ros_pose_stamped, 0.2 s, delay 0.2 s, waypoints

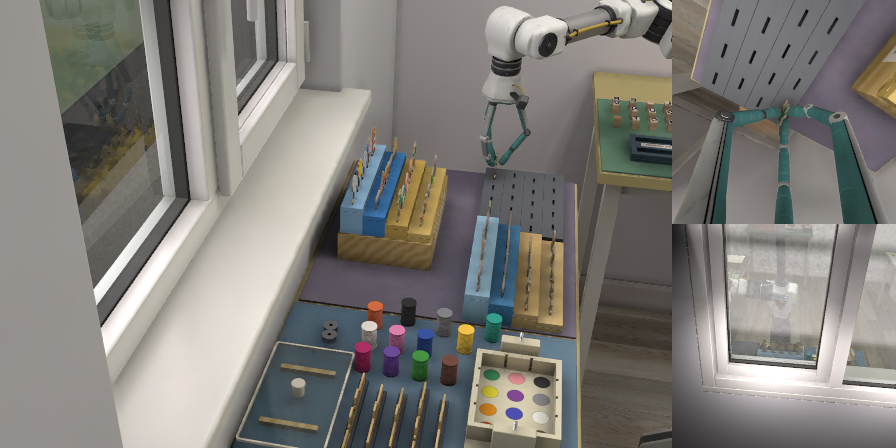R 641 -273 42, 0 0 -100, 100 10 0, 11, tips 0 -12 199, 10 6 199, -10 6 199. Base. Camera 453 1395 937, 26 -80 -54, -95 -31 0
pose: {position: {x: 0.6414, y: -0.2733, z: 0.0420}, orientation: {x: 0.671, y: 0.741, z: -0.002, w: 0.002}}
gripper: {position: 0.0109}
thumb: {thumb_x: 0.0000, thumb_y: -0.0123, thumb_z: 0.1992}
index: {index_x: 0.0096, index_y: 0.0057, index_z: 0.1993}
middle: {middle_x: -0.0105, middle_y: 0.0060, middle_z: 0.1992}
base: {forward: 0.0000, left: 0.0000, turn_left: 0.000}

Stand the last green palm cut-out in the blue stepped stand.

pose: {position: {x: 0.6386, y: -0.2664, z: 0.0703}, orientation: {x: 0.671, y: 0.741, z: -0.002, w: 0.001}}
gripper: {position: 0.0005}
thumb: {thumb_x: 0.0000, thumb_y: -0.0083, thumb_z: 0.1992}
index: {index_x: 0.0032, index_y: 0.0017, index_z: 0.1993}
middle: {middle_x: -0.0041, middle_y: 0.0030, middle_z: 0.1993}
base: {forward: 0.0003, left: -0.0006, turn_left: 0.000}
